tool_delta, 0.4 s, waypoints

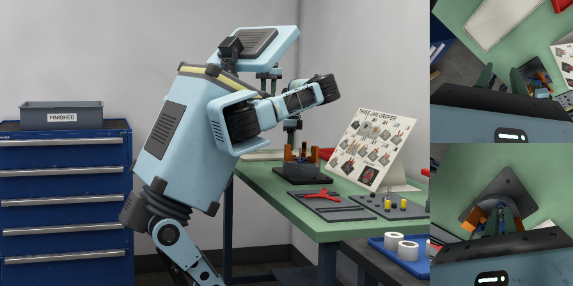R 311 373 2123, 0 100 0, 29 0 96, 12. L 240 180 2375, 0 100 0, 78 0 -63, 38. Base. Camera 487, 0 17 99, 100 -1 0

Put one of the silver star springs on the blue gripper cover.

R500500502500500500515 B500500500
